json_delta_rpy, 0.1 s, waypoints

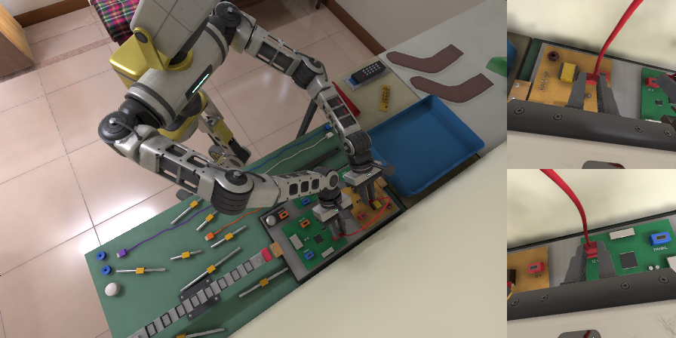R 660 -94 850, 64 -35 -69, -48 -88 0, 18. L 699 50 865, 64 -35 -68, -48 -88 -1, 18. Base. Camera 451 -326 1631, -16 33 -93, 86 50 3

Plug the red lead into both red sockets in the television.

{"right": {"position": {"x": 1.0, "y": -1.7, "z": -13.4}, "rotation": {"roll": -0.2, "pitch": -0.5, "yaw": 0.3}, "grip": 0.00}, "left": {"position": {"x": -0.1, "y": 0.0, "z": 0.0}, "grip": 0.00}, "base": {"forward": -0.6, "left": 0.0, "turn_left": 0.0}}
